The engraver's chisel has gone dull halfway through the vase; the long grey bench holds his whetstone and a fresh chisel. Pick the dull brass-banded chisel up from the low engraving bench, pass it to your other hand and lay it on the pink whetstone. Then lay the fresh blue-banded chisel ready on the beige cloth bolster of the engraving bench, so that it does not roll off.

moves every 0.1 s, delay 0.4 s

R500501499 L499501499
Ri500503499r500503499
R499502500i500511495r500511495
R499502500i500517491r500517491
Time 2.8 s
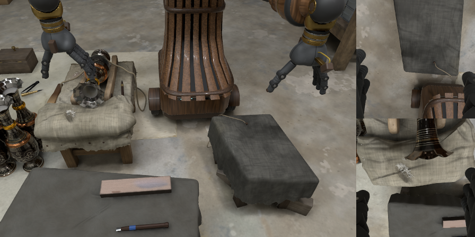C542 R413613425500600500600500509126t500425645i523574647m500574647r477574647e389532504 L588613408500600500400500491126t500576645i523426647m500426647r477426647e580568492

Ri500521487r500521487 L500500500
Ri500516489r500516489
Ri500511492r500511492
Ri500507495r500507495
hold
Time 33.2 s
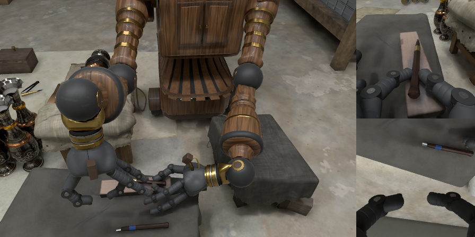C542 R459625321503596471594508533028t500476629i523603629m500522631r477601631e456612413 L486658354405532508511508599006t500512645i523422645m500489646r477421645e558621431

hold
R500503499500503499500t500503500m500497500r500502498 Lt500491497m500513494
R501505499501506499500t500502499i500499501m500497499r500501499 L500501499t500497499m500505498
R503508500502510498500t500503500i500500501m500498500r500502498 L500500499t500501500m500499500
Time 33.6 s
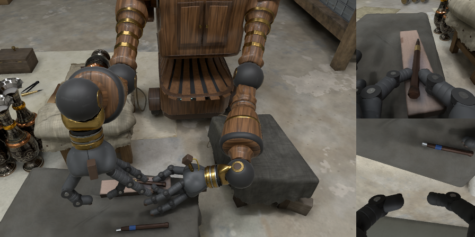C542 R459625321503596471594508533028t500476629i523603629m500522631r477601631e456612413 L486658354405532507510508599006t500512645i523422645m500489647r477421645e558621431

R505510500502513498500t500502499i500499501m500497499r500502498 L500499499t500502500m500498500
R505511500502516498500t500501500i500499500m500500501 L502496499t500504500m500497500
R504511500502517498500t500501499i500499501m500497499r500502498 L504493499t500505500m500496500
R504511500502517497500t500500501i500503497m500501501r500504497 L505491499t500508500i500489494m500493500r500489494
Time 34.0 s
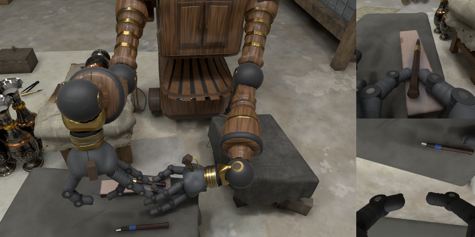C542 R459626321502596471596507529025t500478629i523603629m500520630r477601631e457612413 L486658354405532508511508599007t500512645i523422645m500488647r477421645e558621431

R505512500502517497500 L508489499t500507500i500486492r500486492
R505511500502518498500i500503497r500502498 L516488499i500482490r500486492
R505511500502518498500i500503497 L525488500i500486490r500488492
R505511500502517497500 L534486500i500490492r500491493
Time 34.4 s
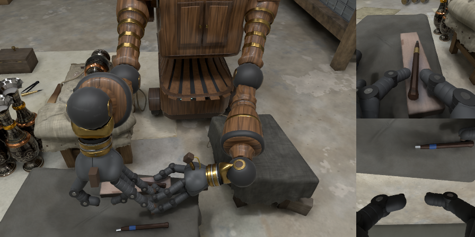C542 R461630321499597474600503506022t500479628i523599632m500519630r477600632e459612413 L487656354405532508511508599013t500516645i523422645m500485647r477421645e558622432

R505511500503517497500 L539484500i500494495
R505511500503517498500 L540483500i500496497r500496497
R505511500502517498500 L540483500r500496496
R504512500502517497500 L539484501
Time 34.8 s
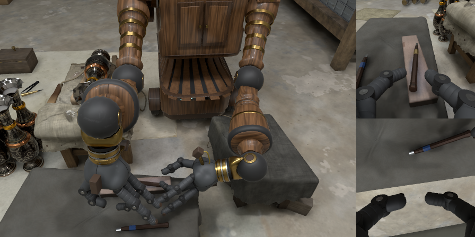C542 R464634322496597478598499479022t500479629i523600631m500519631r477602629e462612413 L494650354405532507510508599025t500522645i523404635m500480647r477405636e560626434

R504512500502517497500 L536485501r500497497
R506512501502518498500 L527488500
R507512501502518498500 L518492499
R508512501502517497500 L509497499
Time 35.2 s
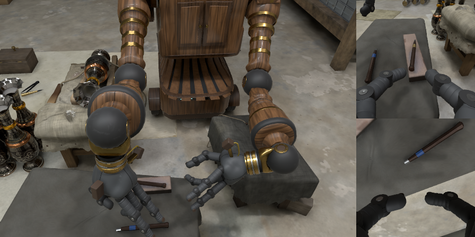C542 R466638322494598483589497454023t500479629i523600631m500519631r477602629e464611412 L512642354405532507510508599026t500523645i523398629m500479647r477400632e569630435

R508513501502517497500
R508513501503517497500
R509513501503517497500
R509512501502517498500
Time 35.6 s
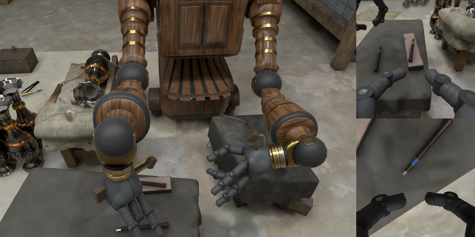C542 R469643323494599488572496431023t500479629i523600631m500519631r477602629e466610412 L524636354405532507510508599026t500523645i523398629m500479647r477398629e577630435

R509513501502517498500
R509513501502517497500
R509513501502517497500
R508512501502516498500
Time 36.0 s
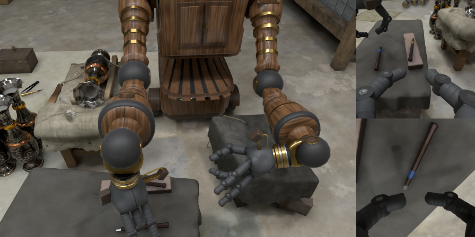C542 R473648324496600493551496414023t500479629i523600631m500519631r477602629e468608411 L525636354405532507511508599026t500523645i523398629m500479647r477398629e577630434

R507511501502515498500
R506508501501511498500
R504506500501507499500
R501504500501504499500
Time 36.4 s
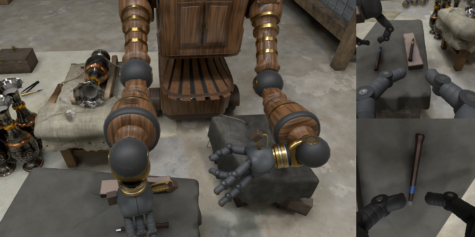C542 R477653324498600497527498404023t500479629i523600631m500519631r477602629e469606411 L525636354405532508511508599026t500523645i523398629m500479647r477398629e577630434

R500502500
hold
hold
hold
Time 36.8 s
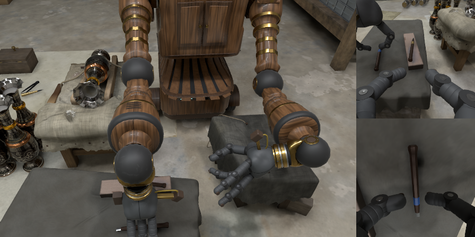C542 R480657325499600500509500400023t500479629i523600631m500519631r477602629e470604410 L525636354405532508511508599026t500523645i523398629m500479647r477398629e577630434

hold
R499510499
R499518499500499500500
R499520499
R499519500
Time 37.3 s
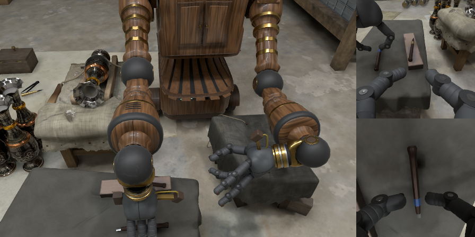C542 R480657325500600500508500400023t500479629i523600631m500519631r477602629e470604410 L525636354405532508511508599026t500523645i523398629m500479647r477398629e577630434

R499516500
R499513499
R500507499
Ri500502498
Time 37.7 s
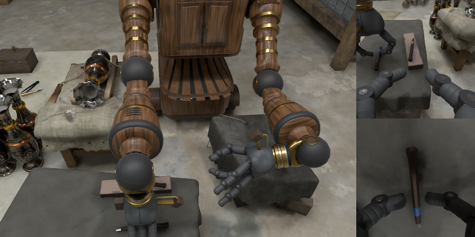C542 R479663325500600500509500400023t500479629i523600631m500519631r477602629e470604410 L525636354405532508511508599026t500523645i523398629m500479647r477398629e577630434

Ri500503497
hold
Rt500504500m500496500
Rt500505500m500495500
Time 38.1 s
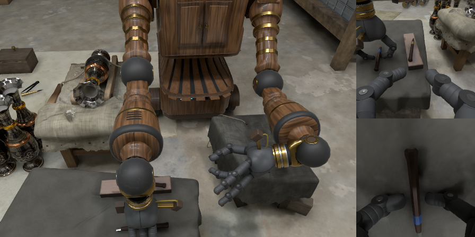C542 R479667325500600500509500400022t500479629i523600631m500519631r477602629e470604410 L525636354405532507511508599026t500523645i523398629m500479647r477398629e577630434

Ri500503498m500495500
Rm500495500
Rt500503500m500495500
Rm500495500
Rt500503500m500500501
Rt500501500m500501500
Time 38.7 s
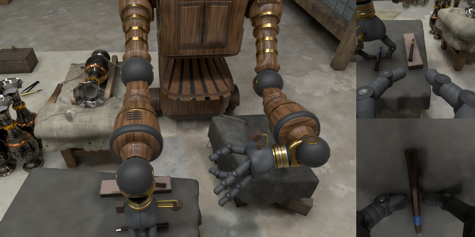C542 R479667325500600500509500400015t500483629i523601631m500515630r477602629e470604410 L525636354405532508511508599026t500523645i523398629m500479647r477398629e577630434

Rt500501499i500499501m500497498r500499501
Rt500503498i500494505m500493496r500494505
Rt500504498m500490495
R500502500t500504498i500494505r500494505
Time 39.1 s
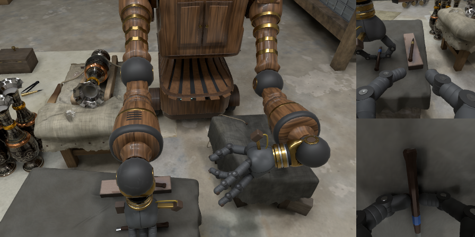C542 R479667325500600500509500400008t500485629i523602629m500511630r477602629e470604410 L525636354405532508511508599026t500523645i523398629m500479647r477398629e577630434

R500500500t500505498i500494505m500491496r500494505
R500499500i500494505r500494505
R500497500t500506497i500494505r500494505
R499494500i500494505m500491496r500494505
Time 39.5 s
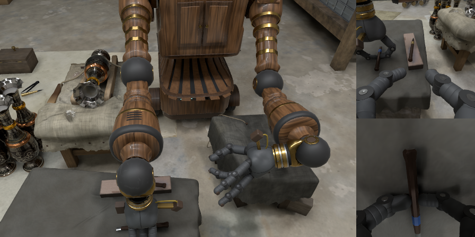C542 R479667325500600499509499400006t500485628i523600631m500510629r477600631e470604410 L525636354405532508511508599026t500523645i523398629m500479647r477398629e577630434

R499490500i500493505r500493505
R500487499
R500488499
R500493499i500497502m500491495r500497502
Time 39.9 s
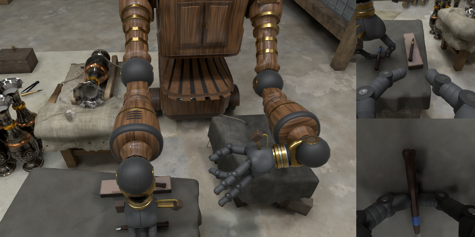C542 R479666325500600499509499400006t500485628i523596635m500509630r477596635e470605410 L525636354405532508511508599026t500523645i523398629m500479647r477398629e577630434

hold
hold
hold
hold
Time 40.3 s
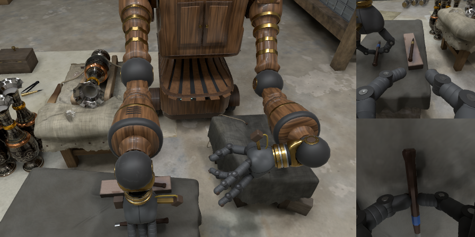C542 R479660325500600500509500400005t500486628i523589640m500509630r477590640e470605410 L525636354405532508511508599026t500523645i523398629m500479647r477398629e577630434

R500500500 L499500500
R500497500e501497501 L499497500e501497501
R500492499e501491501 L500492500e501491501
R499486499e501485500 L500487500e501486501
R499483499e501483501 L500484499e501483501
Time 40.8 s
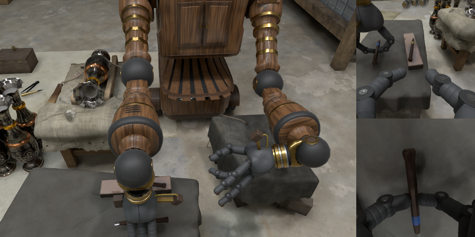C542 R479660325500600500509500400005t500486628i523587641m500509630r477587641e470605410 L525636354405532508511508599026t500523645i523398629m500479647r477398629e577630434

R500480499e501482501 L499480499e501482500
R500478500e501482500 L499478500e501482500
R500480500e501482501 L500480500e501481501
R499482499e501481501 L500481499e501481501
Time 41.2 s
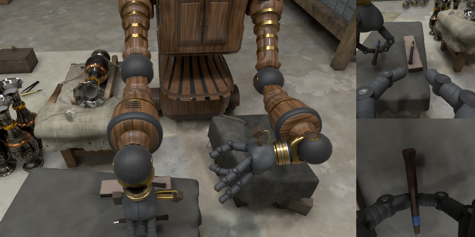C542 R479656325500600500509500400005t500486628i523587641m500509630r477587641e470601410 L525632354405532508511508599026t500523645i523398629m500479647r477398629e577626434

R499483499e501482500 L500483499e501482501
R500483499e501482501 L499483499e501483501
R500484500e501483501 L499484500e501483501
R500484500e501482501 L500484500e501482501
